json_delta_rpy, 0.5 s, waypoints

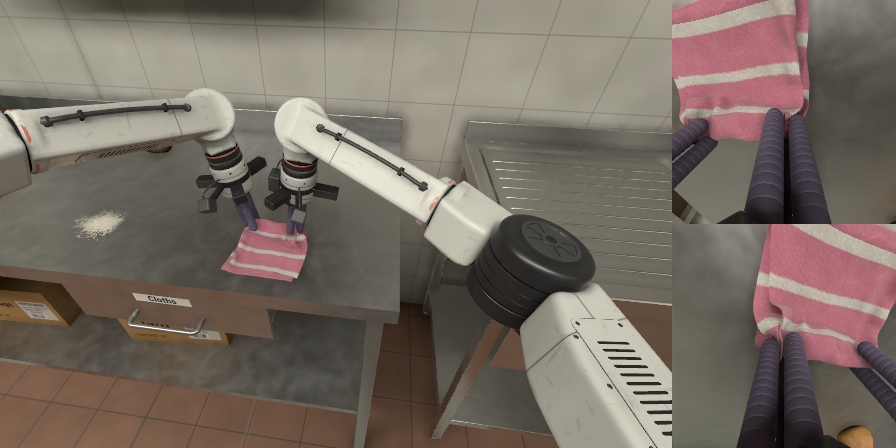R 686 181 925, 6 15 -99, -87 49 2, 8. L 687 276 923, 2 -16 -99, 0 99 -16, 8. Camera 141 15 1419, 75 10 -65, 14 -99 0

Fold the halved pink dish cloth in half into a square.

{"right": {"position": {"x": 0.7, "y": -0.6, "z": -11.4}, "rotation": {"roll": -1.1, "pitch": -18.4, "yaw": -0.3}, "grip": 0.05}, "left": {"position": {"x": 2.8, "y": -0.5, "z": -10.2}, "rotation": {"roll": 1.7, "pitch": -16.1, "yaw": 0.2}, "grip": 0.04}}
